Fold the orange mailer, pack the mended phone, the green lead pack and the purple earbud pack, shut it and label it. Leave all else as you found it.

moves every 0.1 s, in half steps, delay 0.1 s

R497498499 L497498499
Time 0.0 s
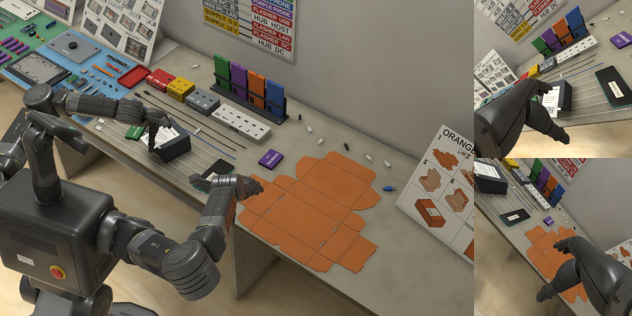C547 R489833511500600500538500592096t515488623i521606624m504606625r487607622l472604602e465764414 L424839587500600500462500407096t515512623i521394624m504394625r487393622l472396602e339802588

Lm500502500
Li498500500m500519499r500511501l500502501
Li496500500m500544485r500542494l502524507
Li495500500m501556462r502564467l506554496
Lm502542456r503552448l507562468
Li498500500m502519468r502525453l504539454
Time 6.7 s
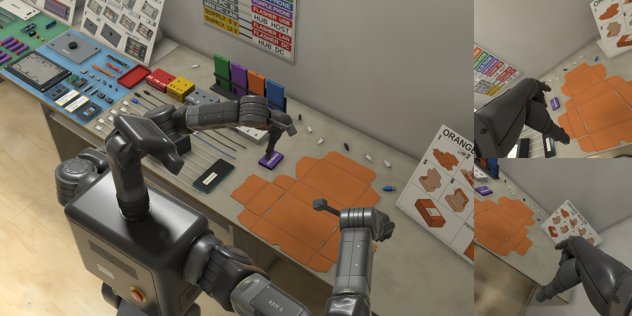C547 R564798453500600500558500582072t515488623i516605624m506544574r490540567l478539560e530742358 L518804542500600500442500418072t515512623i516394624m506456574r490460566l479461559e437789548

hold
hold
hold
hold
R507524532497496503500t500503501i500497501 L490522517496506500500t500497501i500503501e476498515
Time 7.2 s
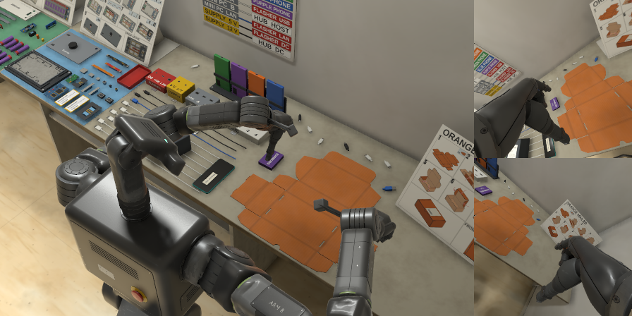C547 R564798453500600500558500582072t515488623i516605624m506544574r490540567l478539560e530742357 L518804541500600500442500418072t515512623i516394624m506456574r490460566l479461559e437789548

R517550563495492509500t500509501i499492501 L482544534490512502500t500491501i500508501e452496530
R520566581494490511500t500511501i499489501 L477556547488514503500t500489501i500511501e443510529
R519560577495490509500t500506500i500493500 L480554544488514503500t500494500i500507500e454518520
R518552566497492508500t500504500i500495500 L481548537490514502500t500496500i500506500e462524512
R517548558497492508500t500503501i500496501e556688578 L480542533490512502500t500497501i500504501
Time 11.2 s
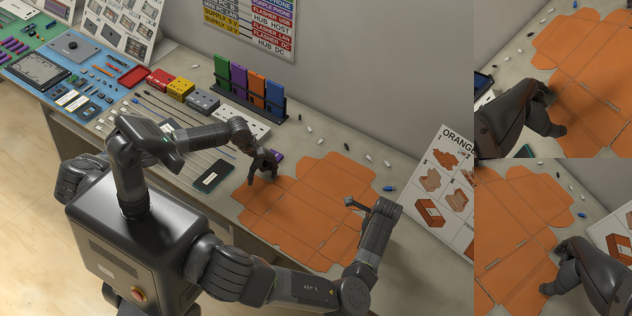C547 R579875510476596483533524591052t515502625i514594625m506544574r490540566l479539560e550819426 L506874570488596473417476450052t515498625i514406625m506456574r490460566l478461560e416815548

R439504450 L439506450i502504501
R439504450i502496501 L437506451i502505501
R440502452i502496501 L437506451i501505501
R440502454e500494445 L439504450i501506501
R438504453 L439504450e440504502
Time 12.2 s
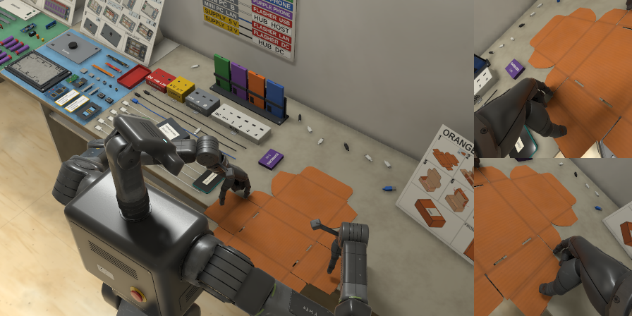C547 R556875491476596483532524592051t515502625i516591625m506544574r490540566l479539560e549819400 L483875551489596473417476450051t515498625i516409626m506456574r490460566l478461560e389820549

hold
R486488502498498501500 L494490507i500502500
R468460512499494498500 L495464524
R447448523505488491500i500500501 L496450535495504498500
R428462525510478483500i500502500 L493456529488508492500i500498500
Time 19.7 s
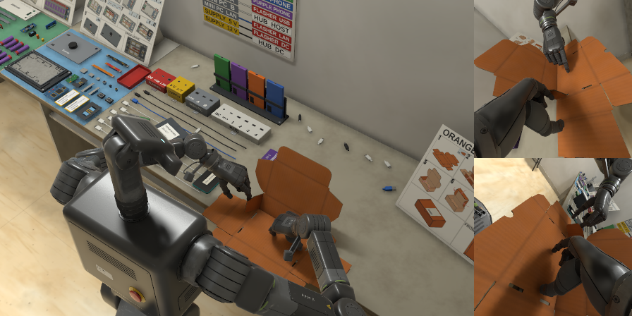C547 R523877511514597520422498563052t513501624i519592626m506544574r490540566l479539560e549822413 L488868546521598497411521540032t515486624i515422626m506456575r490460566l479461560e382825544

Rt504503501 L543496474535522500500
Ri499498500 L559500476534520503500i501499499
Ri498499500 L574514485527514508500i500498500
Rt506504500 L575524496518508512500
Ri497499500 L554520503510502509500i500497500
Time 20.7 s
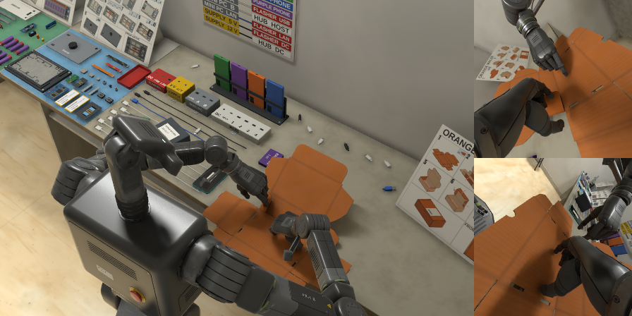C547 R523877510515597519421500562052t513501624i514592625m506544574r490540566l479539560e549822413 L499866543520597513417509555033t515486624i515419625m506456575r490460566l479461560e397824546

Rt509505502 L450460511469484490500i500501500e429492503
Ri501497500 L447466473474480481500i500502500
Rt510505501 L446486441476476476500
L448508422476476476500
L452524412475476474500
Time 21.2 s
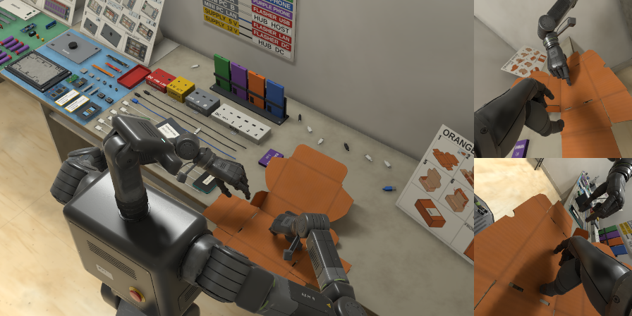C547 R523877511515597519421500562052t514501624i514592625m506544574r490540566l479539560e549822413 L485858538532594494413532537033t515486624i515421626m506456575r490460566l479461560e377824544

Rt510505501i501498501 L458528409478476475500
L472532401476474476500
Rt510506501 L486532395475474478500
Ri502497500 L497530388475474478500
Rt511506501 L499534393476476480500
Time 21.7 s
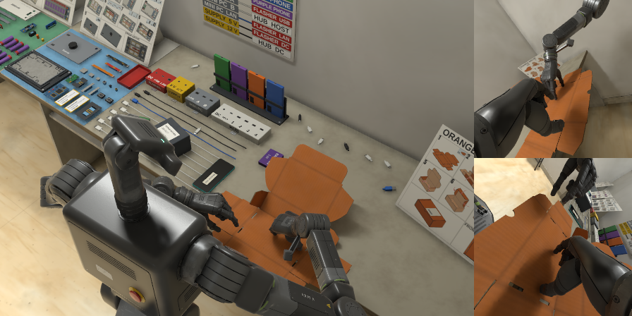C547 R523877511515597519421500562051t514501624i514592626m506544574r490540566l479539560e549822413 L478865513553583485417555509033t515486624i515421626m506456575r490460566l479461560e357832526

L512560423479478483500
L525582458481480487500
L523564488490486491500
hold
Ri501496501
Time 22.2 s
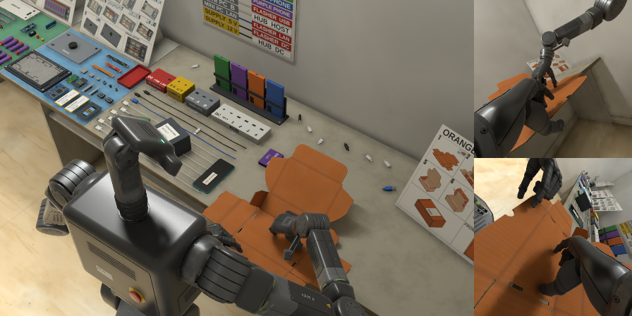C547 R523877511515597519422500562052t515502625i515592625m506544574r490540566l479539560e549822414 L481878499566573483425565487033t515486624i515421626m506456575r490460566l479461560e356841510

hold
hold
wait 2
Ri501496501 L507502501
Rt511506500
hold
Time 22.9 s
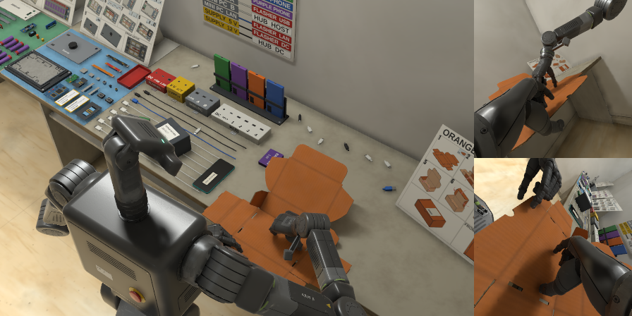C547 R523877511515597519421500562051t515502625i515592626m506544574r490540566l479539560e549822414 L481878499566573483425565487033t515486624i515421626m506456575r490460566l479461560e356841510

L503500503
Ri501495500
hold
L508500509
L521498528
L530480537
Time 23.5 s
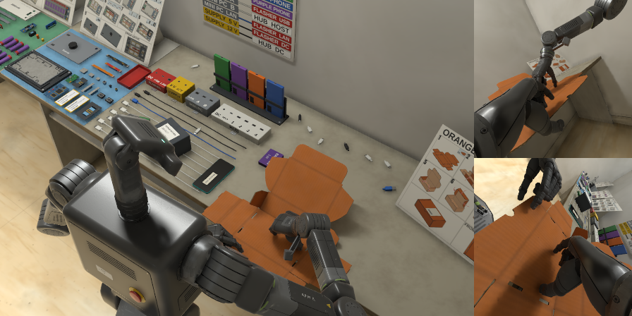C547 R523877511515597519421500562052t515501624i515592625m506544574r490540566l479539560e549822414 L482878500566574483425565487033t515486624i515421626m506456575r490460566l479461560e357841510

Rt511507501 L525452528500498504500
Ri501494501 L521430519501496508500
Ri501495501 L525426528503494512500t498495501
L537438545506494513500t498492501
L545458557506494513500
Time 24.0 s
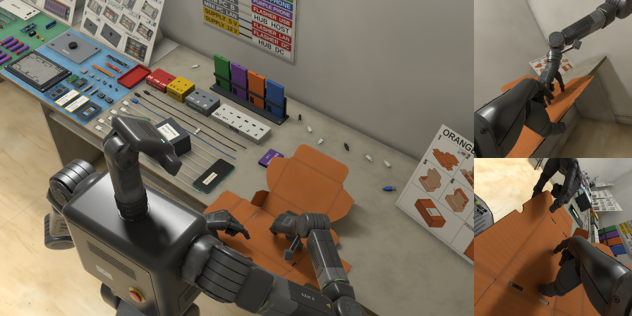C547 R523877511515597519422500562052t515501624i515592625m506544574r490540566l479539560e549822414 L487867506563577485422561487038t516492624i515421626m506456575r490460566l479461560e362847500

Rt510507502 L552478564506496513500t498490500
L555500565503496512500t498489499e572512525
Ri502495501 L548512555504496509500t497489499e558506523
L530512533t496490499e531502510
Rt510507500 L504502505t496490499
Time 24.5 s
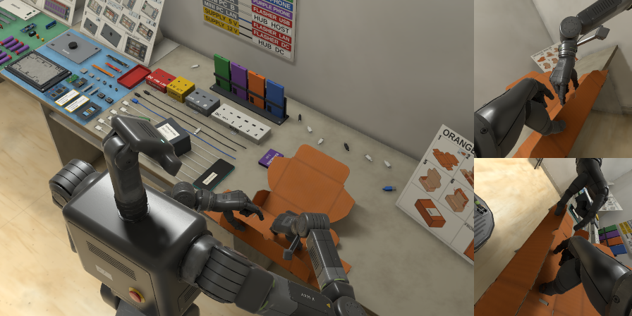C547 R523877511516597519422500562051t515502625i514591625m506544574r490540566l479539560e549822414 L498863519555583489417553485034t517488625i515421626m506456575r490460566l479461560e378851503

L476490480500502496500t495491499
Ri503496500 L459482466499506494500
L455480467502510499500
Ri503496500 L464480477508514508500t497499499
L473478483512518517500t498501500
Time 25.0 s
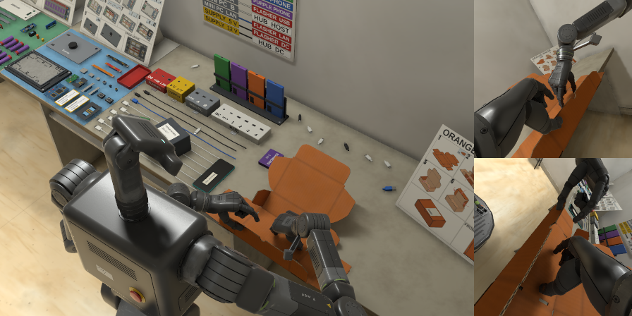C547 R524877511516597519422500562051t515502625i515591625m506544574r490540566l479539560e549822414 L492861515556582488417555488026t514479624i515421626m506456575r490460566l479461560e372850502

L473480494515520520500t499503500
Ri502497501 L465492509518520521500t500504500
L457504521521520519500t502505501
L453508527521520519500
L453506527521520519500
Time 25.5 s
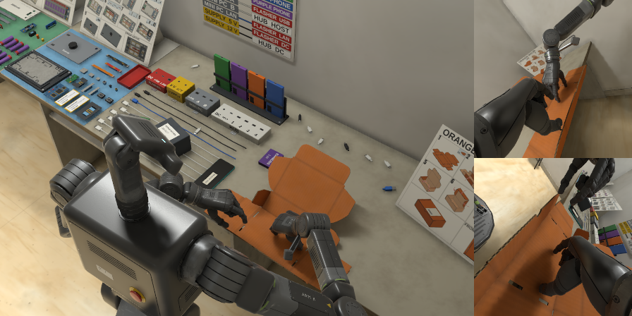C547 R524877511515597519422500562051t515502624i515591625m506544574r490540566l479539560e549822414 L483858515541591493410542509029t513483624i515421626m506456575r490460566l479461560e367844513

L450502531521520519500t501501500e473464547
Rt509507500i502498501 L449500529521520519500
L444502522521520519500
L440508502521518517500
L434516474518516516500
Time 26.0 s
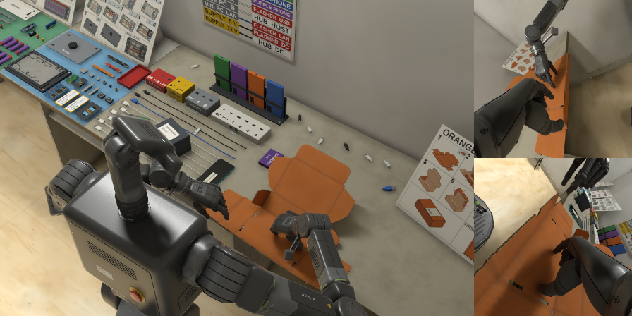C547 R524877511515597520422500562051t515502624i515591626m506544574r490540566l479539560e549822413 L469859522526596506408523531032t514485625i515421626m506456575r490460566l479461560e360835524

Rt509507501 L440532463515512513500
L465556474
L496568500
Ri502499500 L525566522498502501500
L538544538500504500500
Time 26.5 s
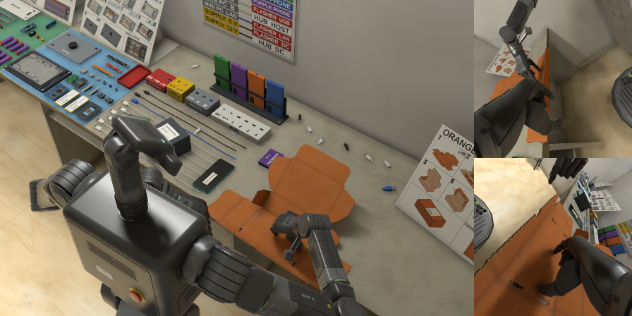C547 R524877511515597520422499562051t515502624i515591626m506544574r490540566l479539560e549822413 L457869517519597514409512540032t515485625i515421626m506456575r490460566l479461560e351831522

L535512550502512499500
Ri502499500 L531488556502516499500
L537478554498514501500
Rt509507501 L550478544495510502500e559506531
L560478528493508503500
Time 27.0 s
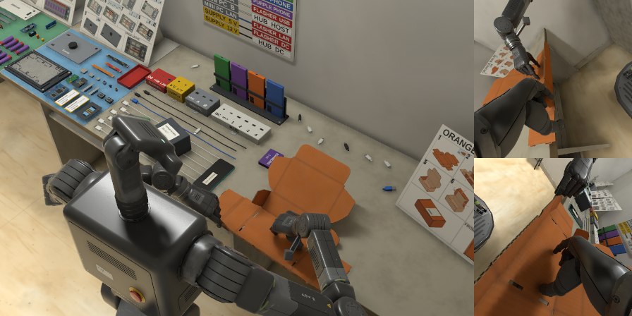C547 R524877511515597519422500562051t515502624i515591625m506544574r490540566l479539560e549822413 L465872528521597512413512549032t515485625i515421626m506456575r490460566l479461560e360831529

L566480510493508503500
Rt508508502 L564484487493508505500i500498500
Ri502500501 L558490468493508505500
L550494454493506505500i500497499
L535500456493506505500
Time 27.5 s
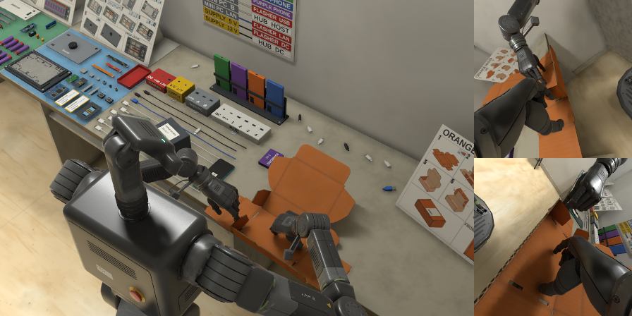C547 R524877511516597519422500562050t515502625i515591625m506544574r490540566l479539560e549822413 L480868528518598505417512554031t515485625i515422626m506456575r490460566l479461560e377835533

Ri502500500 L519502474
hold
Rt509506500
Li499499501
L502496504
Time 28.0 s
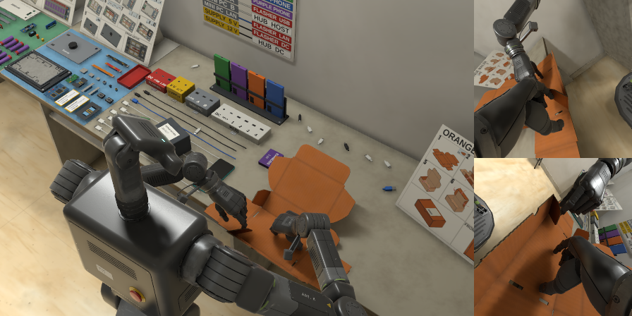C547 R524877511516597519422500563050t515502625i515591625m506544574r490540566l479539560e549822414 L484868522516599502418512556032t515485625i515420625m506456575r490460566l479461560e383836533

Ri502500500 L498468516
Rt509506500 L497438528503502501500
L524440524507504501500
R500526491 L556462508512508501500i501501500
R506494484495506513500 L582492492513510501500
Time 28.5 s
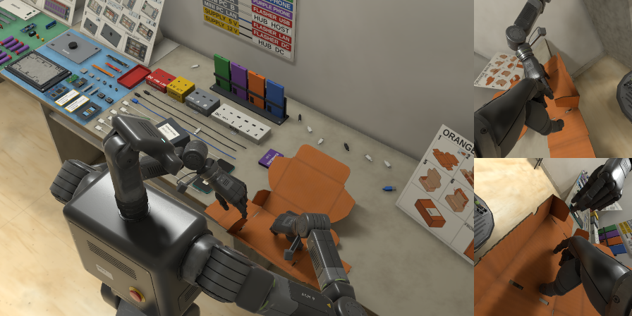C547 R524877511515597519422500562051t515502624i515592625m506544574r490540566l479539560e549822413 L486859526516599505419510558032t515485624i514419626m506456575r490460566l479461560e385833537

R516456476491514519500 L589508489515510500500
R536442473489522525500t507503500 L589528485515508500500
R551452473487526525500t496497500i499500500 L580542484513506501500
R559474470485526526500t492495500i498500500 L553566487509504500500
R563478470485528526500t493495500 L530582493
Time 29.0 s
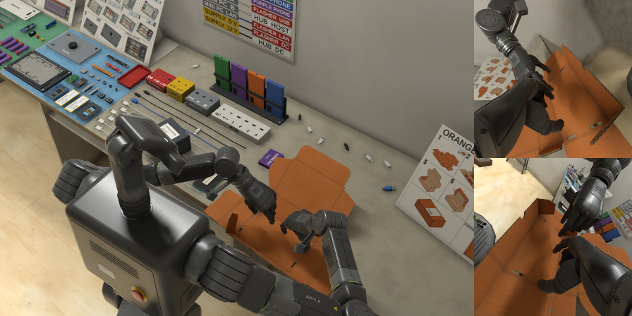C547 R531869505501600509433494574047t521506625i516592625m506544574r490540566l479539560e552817409 L507864523515598515424502564032t515485624i515420626m506456575r490460566l479461560e406833536

R563480470487526525500t496497500 L508574499
R564482472486526524500 L499550498
R566490475486526524500e510480489 L497532499
R569496478484528524500 L496532500
R570502485484528524500 L495534502
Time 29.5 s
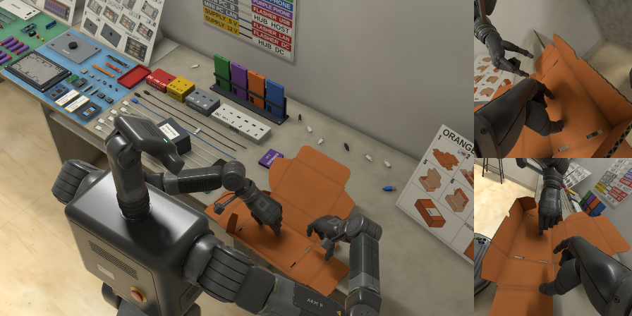C547 R547865497481598499453491588051t515502625i515592625m506544574r490540566l479539560e554812403 L510876522516597517424502565034t513487624i515420626m506456575r490460566l479461560e409836532

R571504486484526524500 Lt502498501
R572506490484526524500 Lt503497501
R573508492484526524500 Lt504496501
R567522512484526522500
R553540536485522520500 Lt504495500
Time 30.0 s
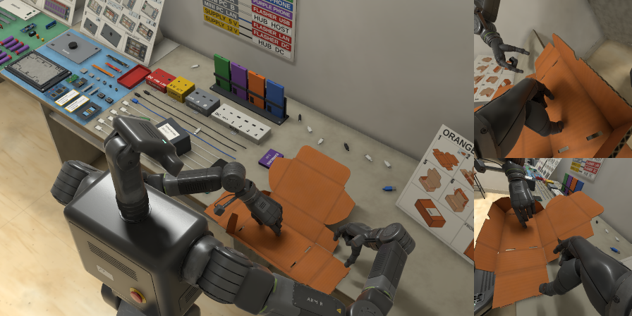C547 R563866493459591494476495597051t515502625i515592625m506544574r490540566l479539560e555811406 L510876522516597518424501564034t513488624i515421625m506456575r490460566l479461560e409836531

R510546557489516514500 Lt505495500
R472540560494508507500 Lt505494500
R460520528507498495500 Li500499500
R470504487517488484500 Lt505493501
R484490468523482479500
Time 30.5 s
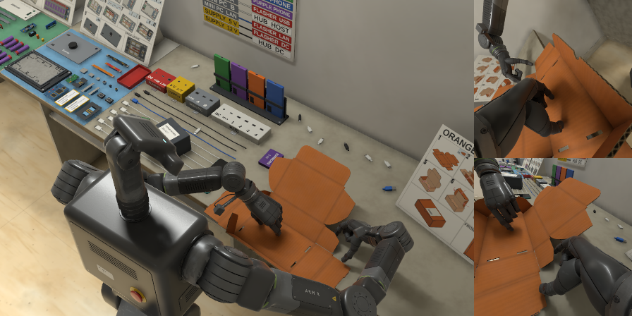C547 R562874502453588495484497599051t515502625i515592625m506544574r490540566l479539560e553817419 L510876522516597517424501565034t514487624i515420625m506456575r490460566l479461560e409836531

R484486474526480480500 Lt504495501
R482486484526480480500e501490452 Lt502493500i500505500m500500498r500500499l500500499
R483488490523480479500 Lt502491499i500508499m500500497r500500497l500500497
R481488495520480476500i501498501
R480488500519480474500 Li501507500m500500497r500500497l501500497
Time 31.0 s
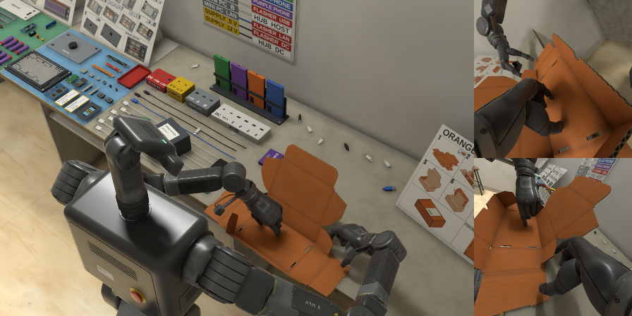C547 R559871496471595508466481592051t515502625i514592625m506544574r490540566l479539560e553815405 L510876522516597518424501565034t513488624i514422625m506456572r490460564l479461558e409836531

R480488504519480474500 Lt502491500i501504500m500500497r500500497l501499497
R479490507517480473500 Lt502493500i501502500m500500497r500500497
R479490512514480472500 Lt502494500i501500500m500500497r500499498l500499499
R477490517512478473500 Lt502495500m500500499
R477492521511478471500i502501499 Li501499501m500500501r500499501l500500501
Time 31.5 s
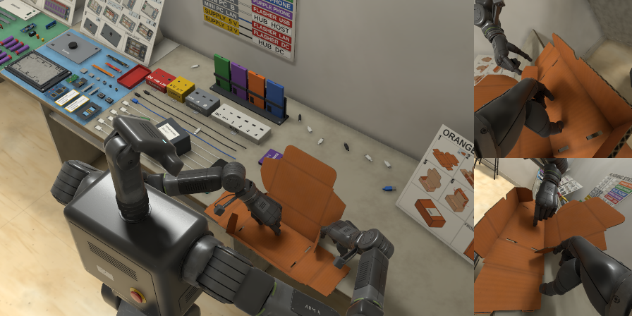C547 R555868498491598519446479582050t515502625i515590626m506544574r490540566l479539560e552814399 L510877522516597518423501564033t513488624i514423625m506456568r490460561l479460555e409836531

R473494527509480470500 Lt502496501m500500502r500500502l500500502
R469498538506482469500i502503499 Lm500500503
R467504549502482471500 Lr500500502
R469518559498486475500i500504500 Lm500500502l500501501
R476530561494492481500i499504500 Lt502497500i501498500r500500502l500501501
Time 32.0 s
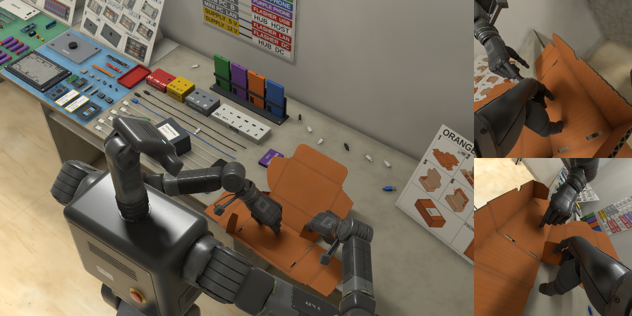C547 R548867506513596525429491570050t515502625i517590625m506544574r490540566l479539560e552815403 L510876522516597517423501564033t513488624i515424625m506456571r490460563l479460557e409836531

R486526543495498489500 Lm500500501
R497510519497500497500i499502500 Lm500500501l500500501
R515484489499504512500i499501500 Lt502497501
R531462471498506525500
R550456465497508532500i499499500
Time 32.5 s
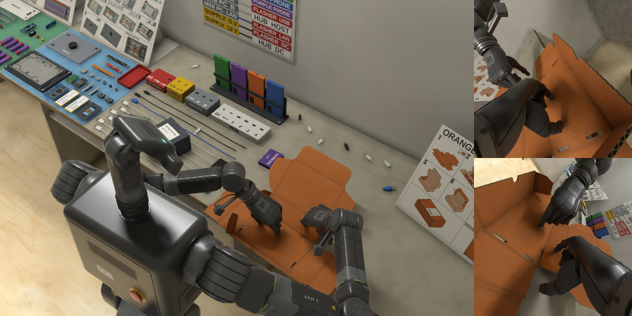C547 R547869511514596522428495570052t515502625i515594625m506544574r490540566l479539560e552818411 L510876522516597517423501564033t513488623i515423625m506456573r490460565l478461558e409836531

R559464470493512534500
R548480479490518533500i500498500
R528494485487522530500
R517502488484526529500
R515504489484526529500 Lm500500501
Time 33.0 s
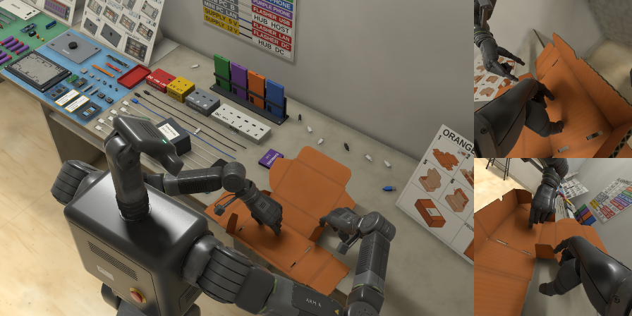C547 R556863504490598515442482580051t515502625i515592625m506544574r490540566l479539560e553814407 L510876522516597518423501564033t513488624i515423625m506456573r490460565l478461558e409836531

R515506489485526531500
R512510493484526529500
R509514500484526529500
R508518508486526528500
R505520511487526530500e499506512
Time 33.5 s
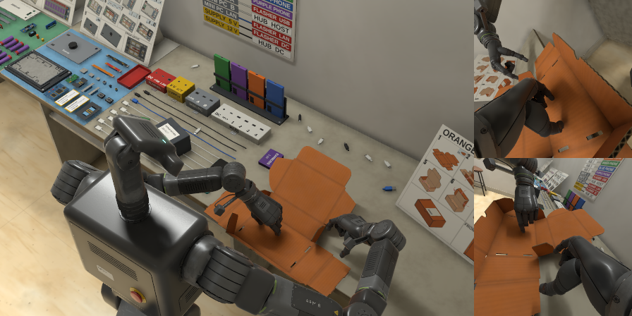C547 R558865501468594508467481592051t515502625i515592625m506544574r490540566l479539560e553815407 L510876522516597518423501564033t513488624i515423625m506456573r490460565l478461558e409836531

R507520510486528528500e499506512
R507518510484528529500
R505520511484526529500
R499524513484526529500
R494524516484526529500
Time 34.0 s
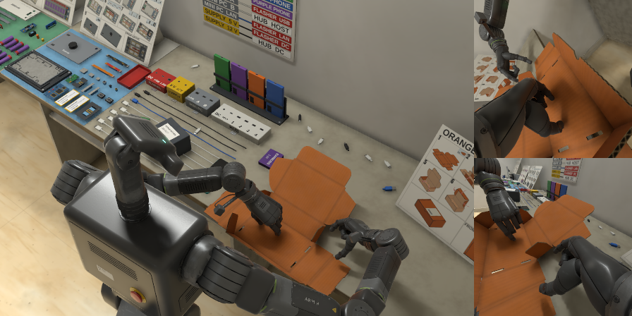C547 R559869503446584507494488599051t515502625i515592625m506544574r490540566l479539560e552817410 L510876522516597518423501564033t513488624i515423625m506456573r490460565l478461558e409836531

R486524522484524529500
R478524525484522529500
R466518528489514520500
R457510526499504512500
R454502514513490505500
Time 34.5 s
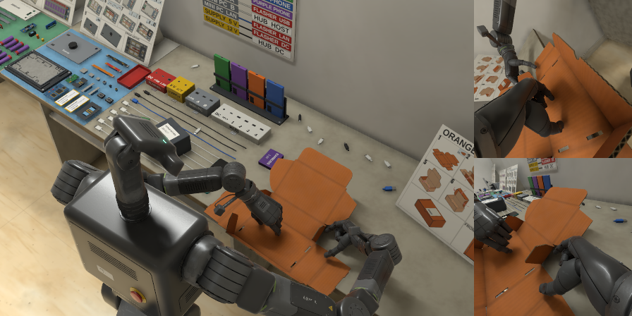C547 R553874507430571509512500599050t515502625i514589626m506544574r490540566l479539560e549821414 L510876522516597518423501564033t513488624i515424625m506456573r490460565l478461558e409836531

R459496496525480502500
R462496488532472499500i504503500
R470492491534470498500 L493532503
R474492496536472497500i506500501
R478492499534474498500
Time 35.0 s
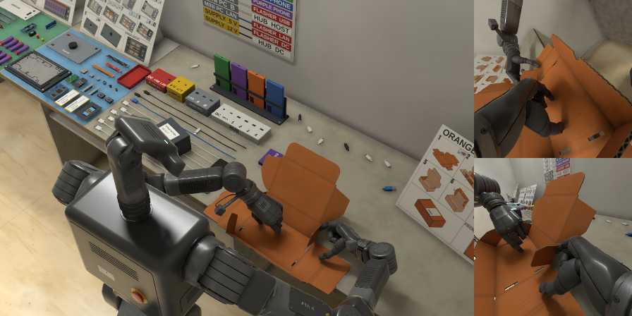C547 R548873505429569516500478597052t515502625i511594624m506544574r490540566l479539560e546826412 L510876522516597518423500564035t514490624i515425625m506456573r490460565l478461558e409836531

R483500501525480498500i507498501 Li500497501
R486510504 Lt501494500i500498501m500500499
R487520506i508499501 Lt501493500
R485526505t496499500 Lt501494500
R485526505i506499501
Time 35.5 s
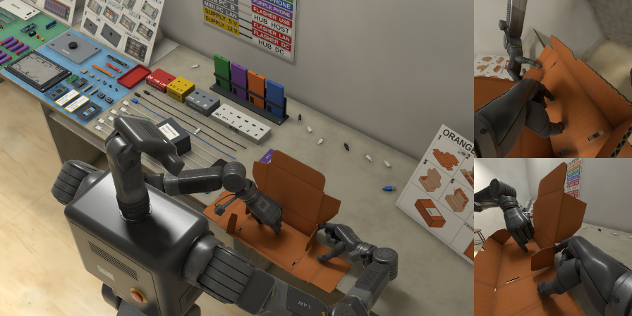C547 R548874505428567519492464593050t521503625i515593625m506544574r490540566l479539560e543829416 L510876522516597518423501564035t513490624i514425625m506456573r490460565l478461558e409836531

Rt490498499 Li501497500
Rt488497499i503497500
Rt486496499
Rt485496499i502496500
Rt484495499
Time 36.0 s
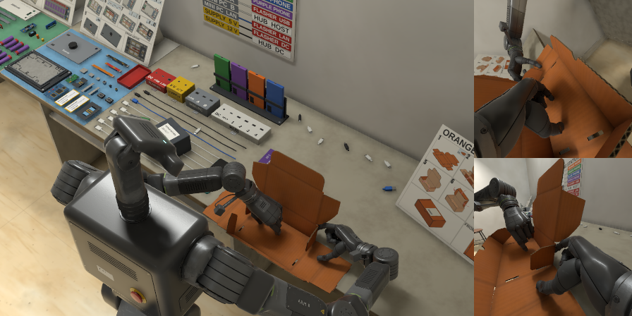C547 R548875505428567518491465593050t523504624i518594625m506544574r490540566l479539560e543829418 L510877522516597518423501564035t513490624i514424624m506456572r490460565l478461558e409836531

Rt482495499i501495501 Li501498501
Rt481495499 Lt502493501
R481520502503492497500t479495498i500495500 L493514503t502495501i501497501
R477520503503480497500t478495498 L490472507t502504502i501488502
R476522504503472497500t477494497i501495500 L483430510495502498500t502517501i501478501m500500501r500500501l501500501
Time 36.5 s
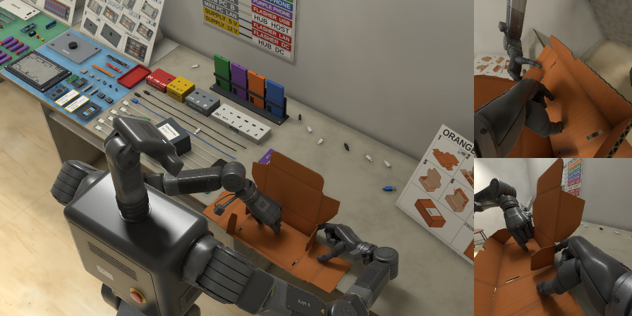C547 R547874505427566517490466593049t522504625i516593625m506544574r490540566l479539560e544828418 L510876522515597518423500564034t513488624i514423625m506456572r490460565l478461558e409836531

R482520504505480496500t476493497i501495501 L467398519496498491500t501521499i500476499m500500502
Rt475494497 L442410528494494487500t500517497i500483497
Rt472495496 L418438536493490484500t500508498l500500501
Rt470496496i500497501 L402470541490486478500
Rt469495495 L391494546490484476500
